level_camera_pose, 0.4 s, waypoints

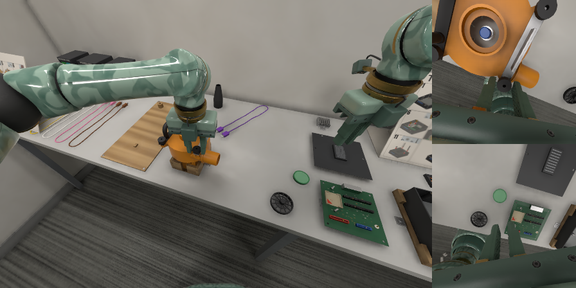R 302 274 263, 2 100 0, 99 -2 17, 14. L -55 345 294, 0 100 0, 99 0 -13, 29. Base. Head 0 48. Camera 1294, 0 74 67, 100 0 0
R575569316502600500599498517014 L486586323500600500599500487029 B500500500 E500500

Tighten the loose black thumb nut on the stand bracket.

L487586324500600500580500560029
